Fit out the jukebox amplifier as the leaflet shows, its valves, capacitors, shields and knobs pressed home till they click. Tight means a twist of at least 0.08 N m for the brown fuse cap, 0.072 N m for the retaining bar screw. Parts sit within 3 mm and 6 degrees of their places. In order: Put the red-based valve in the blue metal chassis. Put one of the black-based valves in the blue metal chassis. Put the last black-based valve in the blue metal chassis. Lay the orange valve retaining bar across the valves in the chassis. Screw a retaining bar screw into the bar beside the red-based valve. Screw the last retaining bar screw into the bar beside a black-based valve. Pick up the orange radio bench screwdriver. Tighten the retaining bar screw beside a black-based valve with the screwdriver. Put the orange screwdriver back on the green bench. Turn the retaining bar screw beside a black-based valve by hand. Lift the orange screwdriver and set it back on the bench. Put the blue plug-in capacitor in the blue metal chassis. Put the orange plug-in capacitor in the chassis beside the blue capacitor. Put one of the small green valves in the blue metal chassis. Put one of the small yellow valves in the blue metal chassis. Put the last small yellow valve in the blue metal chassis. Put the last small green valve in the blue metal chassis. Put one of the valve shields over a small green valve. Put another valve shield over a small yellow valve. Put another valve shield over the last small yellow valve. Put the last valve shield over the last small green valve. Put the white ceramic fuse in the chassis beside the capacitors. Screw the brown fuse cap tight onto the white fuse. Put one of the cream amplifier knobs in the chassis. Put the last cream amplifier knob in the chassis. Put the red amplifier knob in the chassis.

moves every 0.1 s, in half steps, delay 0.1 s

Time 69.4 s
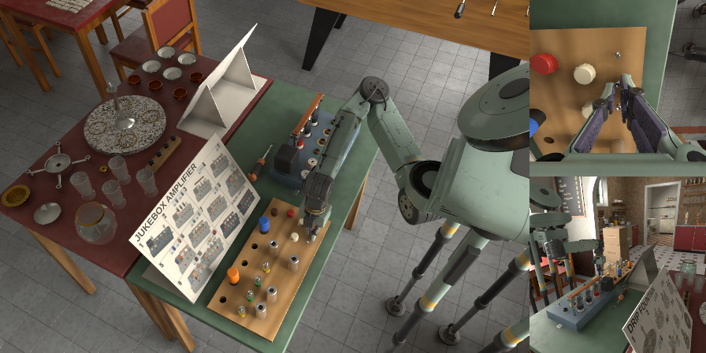C552 R532791419500600500587500451008e577719497

hold
R500482500
R500458500
R499428504500498500500e520470497
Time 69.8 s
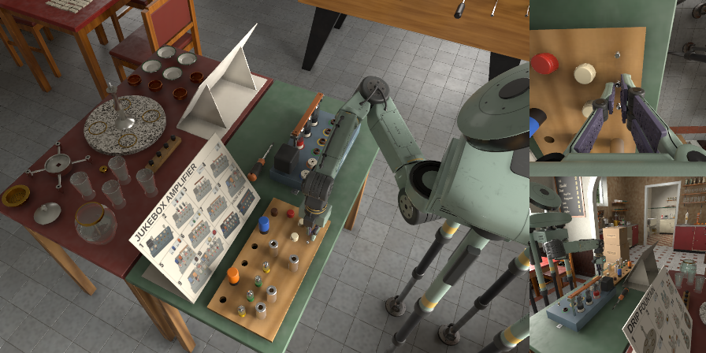C552 R532788419500600500587500451008e578718497

R499404512500492500500e528466498
R495392538501474498500e540484507
R491394568501456498500e545510517
R487398602501438498500e549532524
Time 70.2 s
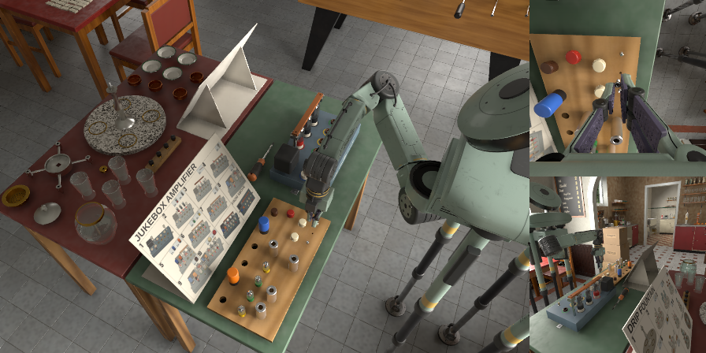C552 R531767425499600500593500463008e586715498

R485406627501424498500e549538524
R485438633502420499500e558514515
R484468631502422501500e570482503
R485486633502422501500e574470496
